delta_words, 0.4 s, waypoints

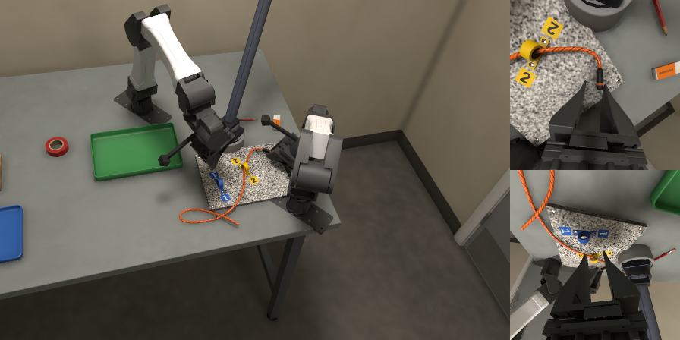R -32 1031 835, 36 92 15, -62 11 78, 28. L 150 1097 945, -37 90 24, 51 -2 86, 30. Camera 1976, 7 78 62, 100 -9 0

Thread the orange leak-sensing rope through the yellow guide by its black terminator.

R right 0 L right 2 up 15 tipaway 1 ccw 1
